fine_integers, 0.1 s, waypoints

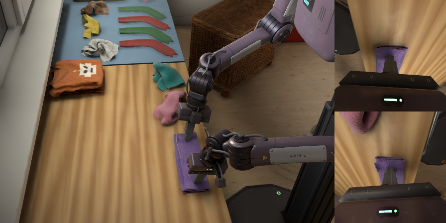R 421 -91 790, 20 21 -96, -98 0 -21, 0. L 425 105 790, 20 -21 -96, 98 1 20, 0. Base. Camera 645 842 1717, -12 -75 -65, -99 13 3
42132,-9090,79044,-20359,19906,27,0,42488,10511,79044,20301,19972,-47,0,0,0,0

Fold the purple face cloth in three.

41086,-9066,78833,-20419,19945,33,0,41358,10469,78921,20302,19975,-39,0,-9,2,0
